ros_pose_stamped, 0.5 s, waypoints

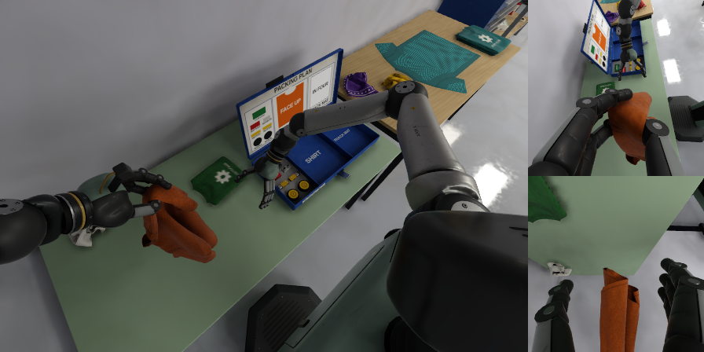R 519 -135 270, -4 68 -73, -99 -10 -4, 125, tips 0 -72 146, 23 70 147, 0 70 147, -23 70 147. L 508 119 612, 21 -71 -67, -94 3 -33, 0, tips 0 3 142, 23 12 140, 0 -10 150, -23 11 140. Base. Camera 191 115 1053, 38 -36 -85, -65 -76 3
right_pose: {position: {x: 0.5189, y: -0.1351, z: 0.2699}, orientation: {x: -0.695, y: 0.619, z: 0.258, w: 0.260}}
right_gripper: {position: 0.1246}
right_thumb: {thumb_x: 0.0000, thumb_y: -0.0722, thumb_z: 0.1456}
right_index: {index_x: 0.0230, index_y: 0.0697, index_z: 0.1469}
right_middle: {middle_x: 0.0000, middle_y: 0.0702, middle_z: 0.1470}
right_ring: {ring_x: -0.0230, ring_y: 0.0701, ring_z: 0.1467}
left_pose: {position: {x: 0.5083, y: 0.1190, z: 0.6117}, orientation: {x: 0.588, y: -0.700, z: 0.373, w: 0.162}}
left_gripper: {position: 0.0000}
left_thumb: {thumb_x: 0.0000, thumb_y: 0.0026, thumb_z: 0.1422}
left_index: {index_x: 0.0230, index_y: 0.0121, index_z: 0.1404}
left_middle: {middle_x: 0.0000, middle_y: -0.0101, middle_z: 0.1501}
left_ring: {ring_x: -0.0230, ring_y: 0.0115, ring_z: 0.1405}
base: {forward: 0.0000, left: 0.0000, turn_left: 0.000}

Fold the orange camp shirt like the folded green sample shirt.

right_pose: {position: {x: 0.5192, y: -0.1403, z: 0.2678}, orientation: {x: -0.708, y: 0.592, z: 0.285, w: 0.258}}
right_gripper: {position: 0.0964}
right_thumb: {thumb_x: 0.0000, thumb_y: -0.0568, thumb_z: 0.1448}
right_index: {index_x: 0.0230, index_y: 0.0566, index_z: 0.1469}
right_middle: {middle_x: 0.0000, middle_y: 0.0569, middle_z: 0.1470}
right_ring: {ring_x: -0.0230, ring_y: 0.0559, ring_z: 0.1468}
left_pose: {position: {x: 0.4956, y: 0.1039, z: 0.6063}, orientation: {x: 0.514, y: -0.756, z: 0.354, w: 0.200}}
left_thumb: {thumb_x: 0.0000, thumb_y: -0.0147, thumb_z: 0.1308}
left_index: {index_x: 0.0230, index_y: 0.0127, index_z: 0.1400}
left_middle: {middle_x: 0.0000, middle_y: 0.0138, middle_z: 0.1395}
left_ring: {ring_x: -0.0230, ring_y: 0.0128, ring_z: 0.1396}
base: {forward: -0.0001, left: -0.0001, turn_left: 0.000}
